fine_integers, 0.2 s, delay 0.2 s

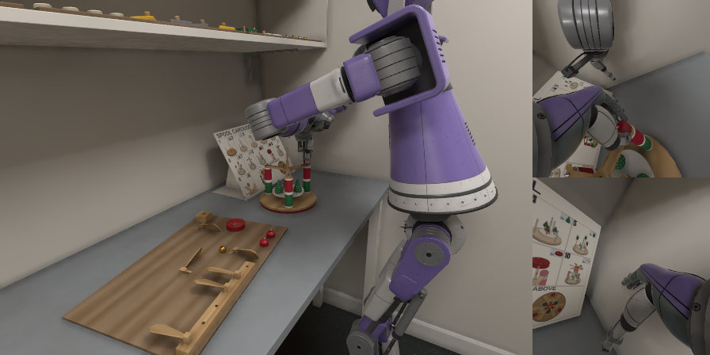R 490 -399 172, 27 -32 -91, 59 -69 42, 96, tips 15 -12 123, 21 106 124, 4 106 125, -13 107 122. L 383 -167 157, 2 -2 -100, -43 90 -2, 20, tips 16 -29 124, 24 -64 125, 6 -64 125, -10 -40 61. Base. Camera -135 899 501, 53 -78 -33, -84 -54 -4
48990,-39949,17197,25594,9390,2014,9600,1494,-1209,12305,2110,10568,12423,397,10634,12531,-1253,10671,12162,38347,-16710,15687,-6923,30449,-331,1977,1630,-2909,12363,2405,-6362,12460,570,-6411,12479,-1001,-4024,6143,0,0,0

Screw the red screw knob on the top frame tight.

48993,-39976,17189,25594,9389,2008,9600,1492,-1200,12307,2113,10562,12425,393,10631,12533,-1256,10666,12164,38493,-16716,15680,1622,31201,-345,477,1524,-4519,11858,2201,-5667,12259,578,-5514,12183,-1002,-4148,5695,-11,14,1
